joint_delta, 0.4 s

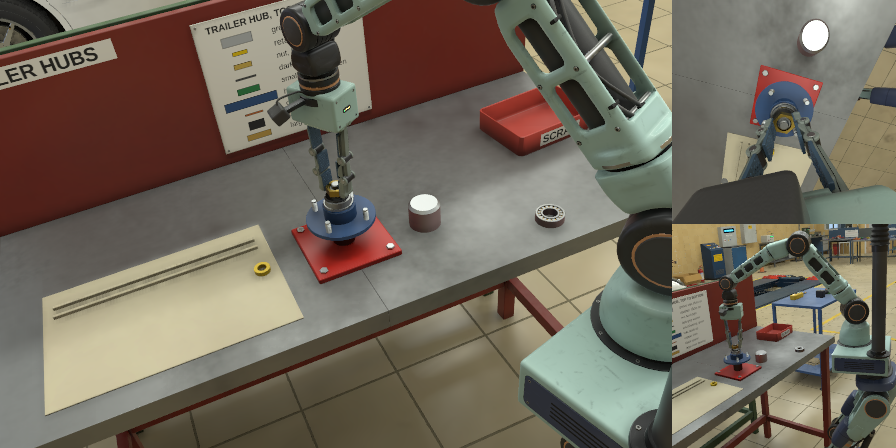R joints -20 32 -13 89 8 60 80, 560 102 995, 1 0 -100, -96 -27 -1, 31. Torso joints 358. Base. Camera -215 567 1619, 68 -39 -62, -59 -80 -13

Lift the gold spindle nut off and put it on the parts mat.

R505498507502496499473469 B500500500
